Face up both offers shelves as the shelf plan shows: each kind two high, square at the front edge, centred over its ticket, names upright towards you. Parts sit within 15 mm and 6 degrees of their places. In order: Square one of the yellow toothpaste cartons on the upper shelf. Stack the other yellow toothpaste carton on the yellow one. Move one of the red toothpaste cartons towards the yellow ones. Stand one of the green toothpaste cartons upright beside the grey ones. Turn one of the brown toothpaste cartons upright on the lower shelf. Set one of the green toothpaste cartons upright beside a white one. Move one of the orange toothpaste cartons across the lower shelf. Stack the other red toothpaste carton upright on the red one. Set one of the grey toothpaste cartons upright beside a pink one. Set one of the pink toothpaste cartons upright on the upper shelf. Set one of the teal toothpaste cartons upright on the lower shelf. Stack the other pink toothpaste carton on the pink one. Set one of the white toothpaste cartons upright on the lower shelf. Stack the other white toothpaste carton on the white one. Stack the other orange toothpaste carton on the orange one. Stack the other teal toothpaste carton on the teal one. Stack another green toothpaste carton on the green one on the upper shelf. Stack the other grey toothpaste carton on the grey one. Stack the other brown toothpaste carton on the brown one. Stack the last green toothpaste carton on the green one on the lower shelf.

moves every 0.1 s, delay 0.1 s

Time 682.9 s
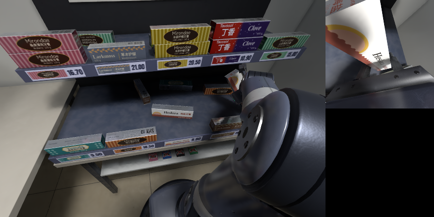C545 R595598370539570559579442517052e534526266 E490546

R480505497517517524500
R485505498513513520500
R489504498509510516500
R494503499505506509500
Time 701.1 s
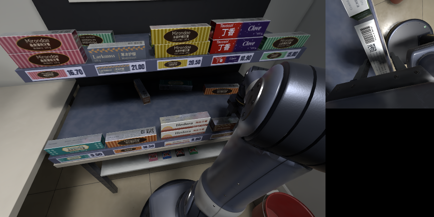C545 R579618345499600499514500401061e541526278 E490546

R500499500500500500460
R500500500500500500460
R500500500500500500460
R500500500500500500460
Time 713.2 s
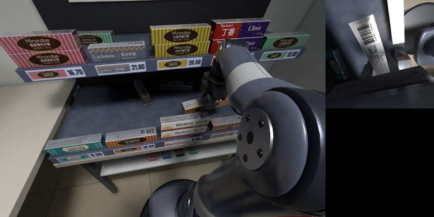C545 R548598356492599512524513404039e536526266 E490546

R438486488500499498500
R438487487
R438489486498501499500
R437490484497502499500
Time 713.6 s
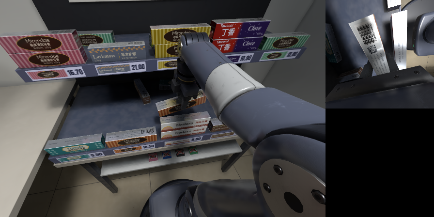C545 R518591349497599513528513405039e539526260 E490546

R438492482496503500500
R438495479495504501500
R443500476495504503500
R451505475494504504500
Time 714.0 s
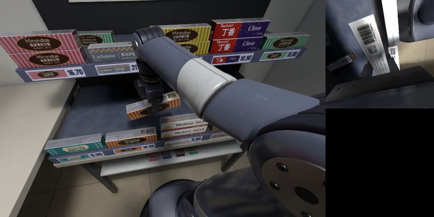C545 R491588341499600508524508403039e539526266 E490546

R465510478494504505500
R476513483495503506500
R488509491
hold
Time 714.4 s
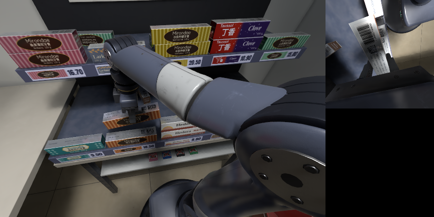C545 R475592331492600501519502402039e537526270 E490546

hold
hold
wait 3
R502500500
hold
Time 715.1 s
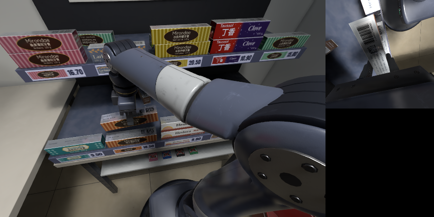C545 R474593331491600500518501402039e537526270 E490546

R501499500
hold
R500502499499500501500
R497513494498500504500
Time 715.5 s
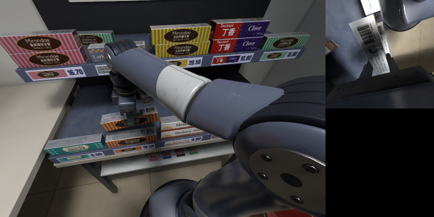C545 R474593331491600500518501402039e537526270 E490546

R494525489497501507500
R496527490498501506500
R499523495499500504500
R500514498
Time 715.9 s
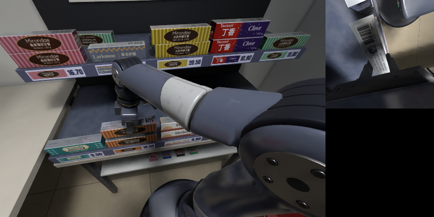C545 R472603327484599497517499402039e537526269 E490546

R500506500500500500518
R501501500500500500500
hold
hold
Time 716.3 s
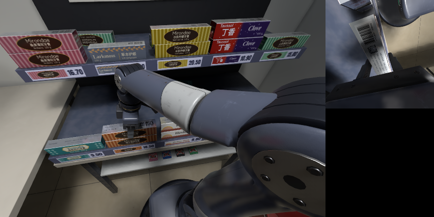C545 R472606327483598496518499402055e537526269 E490546

hold
hold
R503488500500501500500
R506476501500502501500
R514469504499507503500
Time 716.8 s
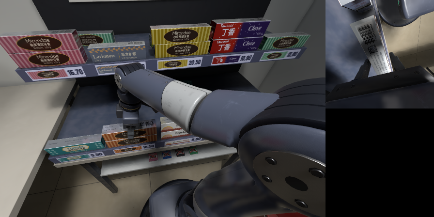C545 R473604327483598496517499401057e538526268 E490546

R522468507498514505500
R529475509495523507500
R533485511491531507500
R535494513487538506500
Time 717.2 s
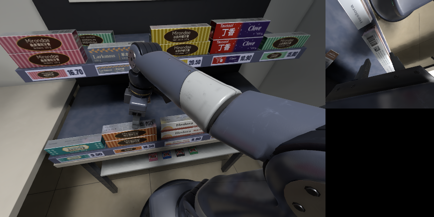C545 R481591330475597497496496400057e542526261 E490546

R536501515484541506519
R538506517482543506500
R537509517481542505500
R537511518479541505500
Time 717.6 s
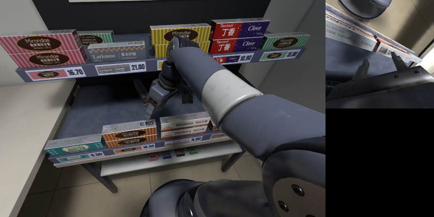C545 R497591336463593494442472424071e539526259 E490546

R538513520478542505500
R539515522477541504500
R540516523476540504500
R538516524477538505500
